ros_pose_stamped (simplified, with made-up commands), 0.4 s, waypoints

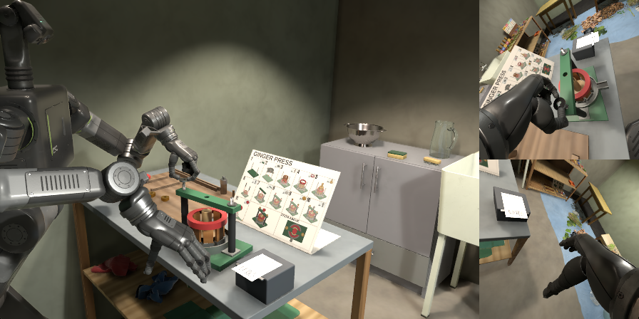R 401 -405 990, 0 0 -100, 99 -17 0, 96, tips 15 -12 123, 21 106 124, 4 106 125, -13 107 122, -28 104 102. L 414 87 1010, -2 -5 -100, -91 42 0, 13, tips 18 -27 107, 18 -65 108, 6 -45 64, -10 -42 57, -22 -41 52. Base. Camera 435 -1117 1434, 13 95 -28, 99 -13 1
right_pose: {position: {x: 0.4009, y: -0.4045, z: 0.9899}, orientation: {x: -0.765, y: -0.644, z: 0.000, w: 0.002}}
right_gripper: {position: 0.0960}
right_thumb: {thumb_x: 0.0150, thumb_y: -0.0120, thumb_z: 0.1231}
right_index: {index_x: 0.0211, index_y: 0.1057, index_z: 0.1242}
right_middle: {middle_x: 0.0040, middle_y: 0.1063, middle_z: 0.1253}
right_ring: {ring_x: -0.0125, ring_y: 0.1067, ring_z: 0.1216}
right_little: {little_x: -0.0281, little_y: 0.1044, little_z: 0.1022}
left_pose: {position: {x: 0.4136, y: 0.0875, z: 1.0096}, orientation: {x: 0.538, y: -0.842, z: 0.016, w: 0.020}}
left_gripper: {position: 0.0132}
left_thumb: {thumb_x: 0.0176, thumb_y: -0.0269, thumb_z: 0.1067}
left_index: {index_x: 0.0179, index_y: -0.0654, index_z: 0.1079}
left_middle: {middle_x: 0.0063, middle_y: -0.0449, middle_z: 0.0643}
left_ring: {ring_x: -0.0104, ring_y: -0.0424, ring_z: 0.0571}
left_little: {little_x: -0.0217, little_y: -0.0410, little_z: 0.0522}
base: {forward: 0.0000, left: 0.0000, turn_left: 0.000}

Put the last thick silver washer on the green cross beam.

right_pose: {position: {x: 0.4009, y: -0.4045, z: 0.9899}, orientation: {x: -0.765, y: -0.644, z: 0.000, w: 0.001}}
right_thumb: {thumb_x: 0.0149, thumb_y: -0.0120, thumb_z: 0.1231}
left_pose: {position: {x: 0.4129, y: 0.0870, z: 0.9989}, orientation: {x: 0.538, y: -0.842, z: 0.020, w: 0.030}}
left_gripper: {position: 0.0000}
left_thumb: {thumb_x: 0.0174, thumb_y: -0.0289, thumb_z: 0.1050}
left_index: {index_x: 0.0180, index_y: -0.0617, index_z: 0.1060}
left_middle: {middle_x: 0.0064, middle_y: -0.0450, middle_z: 0.0643}
left_ring: {ring_x: -0.0101, ring_y: -0.0422, ring_z: 0.0572}
left_little: {little_x: -0.0214, little_y: -0.0410, little_z: 0.0522}
base: {forward: 0.0000, left: -0.0001, turn_left: 0.000}
